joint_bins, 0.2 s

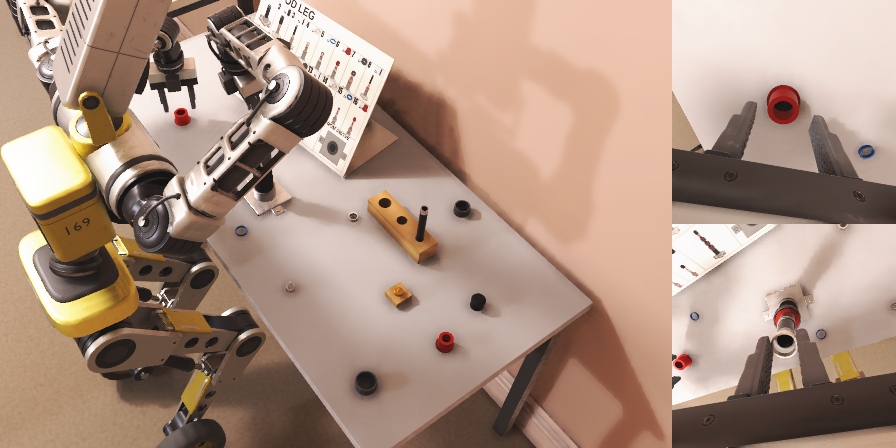R joints 133 15 -103 110 -59 78 95, 335 0 262, 15 -2 -99, -13 -99 0, 25. L joints 97 88 -112 132 -99 79 -68, 293 334 52, -1 0 -100, 92 -39 -1, 55. Torso joints 270. Base. Camera -117 -929 1186, 35 51 -78, 82 -57 0

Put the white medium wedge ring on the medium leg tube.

145 121 124 151 103 115 158 35 128 128 128 128 128 128 128 127 128 128 128 128
